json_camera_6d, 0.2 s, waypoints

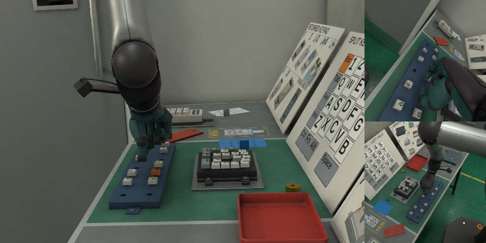R -73 76 937, 6 96 26, 7 -26 96, 10, tips 18 29 106, 18 64 107, 6 43 74, -10 41 65, -21 39 59. Base. Camera 341, -5 -97 -24
{"arm": {"position": [-0.073, 0.076, 0.937], "rotation": [-0.996, 0.041, 0.082, 0.068, -0.263, 0.962], "gripper": 0.010, "thumb": [0.018, 0.029, 0.106], "index": [0.018, 0.064, 0.107], "middle": [0.006, 0.043, 0.074], "ring": [-0.010, 0.041, 0.065], "little": [-0.021, 0.039, 0.059]}, "base": [0.000, 0.000, 0.000]}

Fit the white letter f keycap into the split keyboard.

{"arm": {"position": [-0.099, 0.092, 0.935], "rotation": [-0.995, 0.039, 0.093, 0.079, -0.266, 0.961], "gripper": 0.010, "thumb": [0.017, 0.029, 0.106], "index": [0.018, 0.064, 0.107], "middle": [0.006, 0.044, 0.073], "ring": [-0.010, 0.040, 0.065], "little": [-0.022, 0.040, 0.058]}, "base": [0.001, 0.000, 0.000]}
